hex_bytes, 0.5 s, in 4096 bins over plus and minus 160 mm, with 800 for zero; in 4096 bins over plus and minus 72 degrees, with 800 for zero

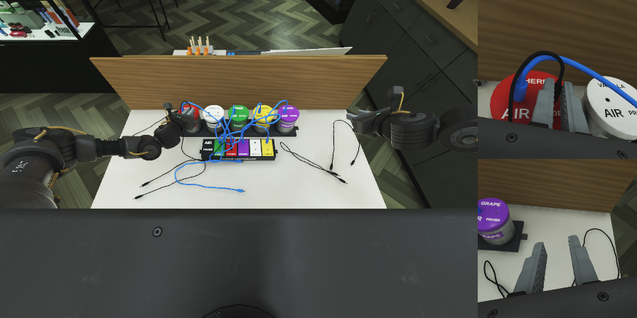R 419 437 405, 0 60 80, 95 -25 19, 28. L -227 560 547, 21 31 93, 98 -1 -21, 9. Base. Head 0 63. Camera 707, 0 89 46, 100 0 0

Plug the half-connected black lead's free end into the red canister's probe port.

800800800800800800BF789880B7CB80B8307F6FED800800800800800
